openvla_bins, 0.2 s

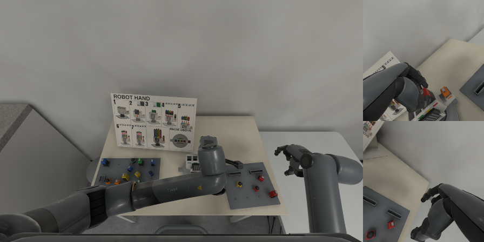R 420 171 660, -1 62 79, 1 -79 62, 46, tips 17 4 124, 27 89 125, 6 44 74, -13 40 66. L 116 138 671, 2 60 80, -10 80 -59, 17, tips 17 -31 123, 25 -65 124, 6 -64 124, -14 -42 56. Base. Head 0 53. Camera 801, 0 -61 -79

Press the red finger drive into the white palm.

128 128 128 128 128 128 123 128 128 128 128 128 128 128 128 128 128 128 128 128 128 128 128 128 128 6 127 126 127 127 130 127 128 129 128 128 128 128 128 128 128 128 128
